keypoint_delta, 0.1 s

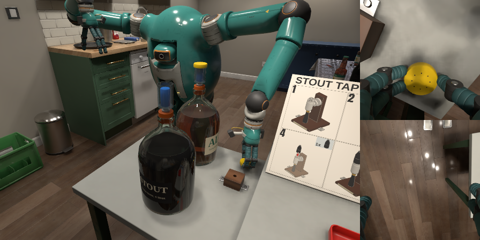R -394 149 1002, 0 100 0, 80 0 -60, 126, tips 0 -75 146, 12 74 147, -12 74 147. L 251 496 638, -1 100 -3, 6 3 100, 39, tips 0 31 145, 12 -25 146, -12 -26 147. Base. Camera 527, 0 45 89, 100 0 0

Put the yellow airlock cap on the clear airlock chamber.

R500500500 L489464496499500485502500515t500490497i500505499m500508498 B500500500
